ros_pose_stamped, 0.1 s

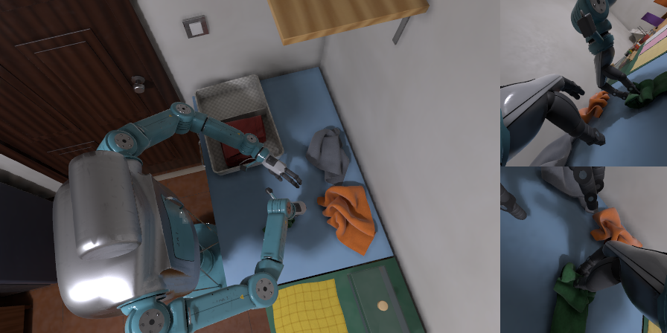R 517 -18 824, -24 1 -97, 97 -5 -24, 3, tips 14 35 126, 22 52 126, 4 53 127. L 549 94 887, 38 -52 -77, -44 63 -64, 90, tips 15 6 124, 21 -99 126, 4 -99 125. Base. Camera 358 -256 2044, 5 37 -93, 95 -32 -7
right_pose: {position: {x: 0.5165, y: -0.0183, z: 0.8238}, orientation: {x: -0.719, y: -0.684, z: 0.082, w: 0.087}}
right_gripper: {position: 0.0029}
right_thumb: {thumb_x: 0.0141, thumb_y: 0.0351, thumb_z: 0.1258}
right_index: {index_x: 0.0216, index_y: 0.0524, index_z: 0.1262}
right_middle: {middle_x: 0.0044, middle_y: 0.0534, middle_z: 0.1266}
left_pose: {position: {x: 0.5489, y: 0.0936, z: 0.8867}, orientation: {x: -0.285, y: 0.896, z: -0.324, w: 0.107}}
left_gripper: {position: 0.0901}
left_thumb: {thumb_x: 0.0151, thumb_y: 0.0057, thumb_z: 0.1242}
left_index: {index_x: 0.0212, index_y: -0.0995, index_z: 0.1255}
left_middle: {middle_x: 0.0042, middle_y: -0.0993, middle_z: 0.1252}
base: {forward: 0.0000, left: 0.0000, turn_left: 0.000}

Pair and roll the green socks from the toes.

right_pose: {position: {x: 0.5153, y: -0.0193, z: 0.8232}, orientation: {x: -0.720, y: -0.685, z: 0.076, w: 0.081}}
right_gripper: {position: 0.0000}
right_thumb: {thumb_x: 0.0161, thumb_y: 0.0529, thumb_z: 0.1200}
right_index: {index_x: 0.0204, index_y: 0.0432, index_z: 0.1227}
right_middle: {middle_x: 0.0048, middle_y: 0.0475, middle_z: 0.1236}
left_pose: {position: {x: 0.5493, y: 0.0939, z: 0.8866}, orientation: {x: -0.285, y: 0.896, z: -0.324, w: 0.107}}
left_gripper: {position: 0.0900}
left_thumb: {thumb_x: 0.0152, thumb_y: 0.0056, thumb_z: 0.1242}
left_index: {index_x: 0.0212, index_y: -0.0996, index_z: 0.1251}
left_middle: {middle_x: 0.0043, middle_y: -0.0993, middle_z: 0.1248}
